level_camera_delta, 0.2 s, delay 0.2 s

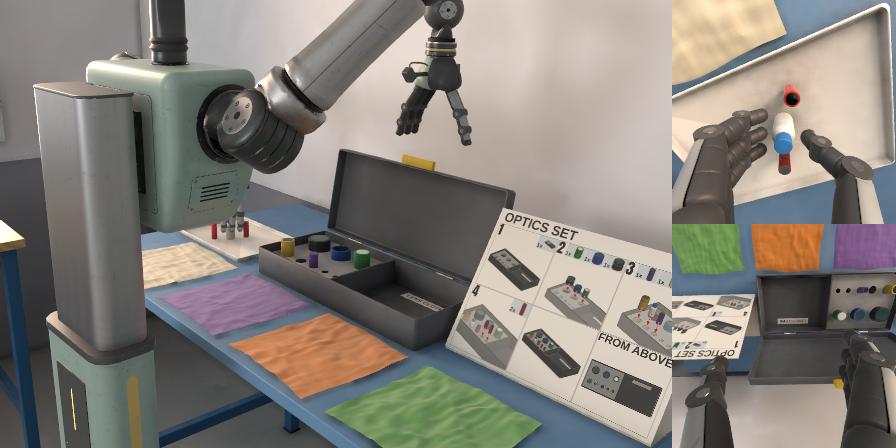R 205 238 1381, 0 100 0, -69 0 72, 126, tips 0 -75 145, 23 74 147, 0 74 147, -23 74 147. L -286 598 1882, -1 100 0, -26 0 97, 38, tips 0 29 145, 23 -27 147, 0 -27 147, -23 -27 147. Base. Camera 647, 1 30 95, 100 -2 0

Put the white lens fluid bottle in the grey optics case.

R500500500 L500504500500500500501t500500500i500500500m500500500r500500500 B500500500
